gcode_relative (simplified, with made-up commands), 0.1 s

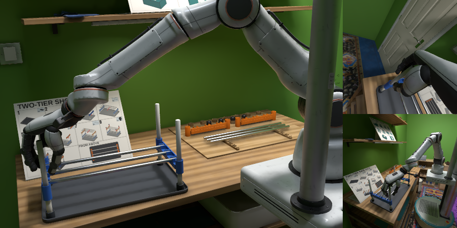R 418 695 177, 15 10 -98, 69 70 18, 31, tips 21 40 176, 34 93 178, 9 93 178, -14 56 90, -31 56 82. Base. Camera -592 727 602, 88 -38 -29, -41 -91 -4

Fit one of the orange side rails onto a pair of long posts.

G91 G1 X0.1 Y0.1 Z9.0 A0.0 B0.0 C0.0 S31.5
M100 (little) 0.5 -0.2 0.9
